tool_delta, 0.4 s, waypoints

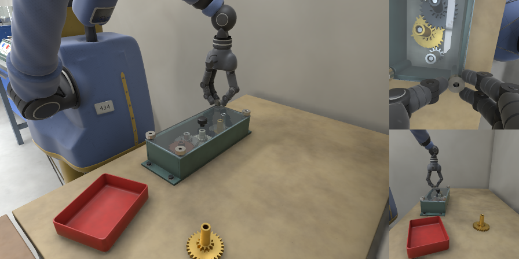R 88 359 874, -1 100 0, -78 0 62, 17, tips 0 -20 176, 15 20 178, -15 19 178. Base. Camera 1283, 0 48 88, 100 0 0

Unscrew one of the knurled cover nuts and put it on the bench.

R498500499500500406485t500509497i500491497m500494498 B500500500
